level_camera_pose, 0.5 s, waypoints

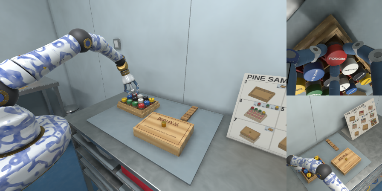R -81 364 884, 31 95 -6, 90 -31 -31, 31, tips 0 -21 145, 21 12 146, -21 13 146. Base. Camera 1282, -2 39 92, 100 5 0
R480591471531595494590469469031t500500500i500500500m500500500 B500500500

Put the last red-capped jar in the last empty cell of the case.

R480591471531595494590469469034t500498500i501500500m499501500
